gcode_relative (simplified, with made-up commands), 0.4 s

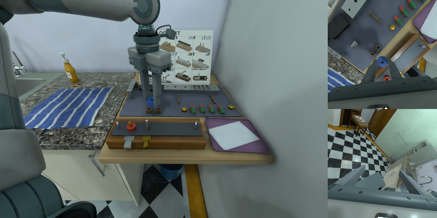R -146 -1 442, -37 78 -51, 59 62 52, 128. L 455 213 97, 2 0 -100, -31 -95 0, 38. Base. Head 22 39. Camera 132 34 349, 72 30 -63, 38 -92 0

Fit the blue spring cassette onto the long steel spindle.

T2 G91 G1 X-56.4 Y-15.2 Z-0.3 A-0.1 B0.1 C12.6 S26.7
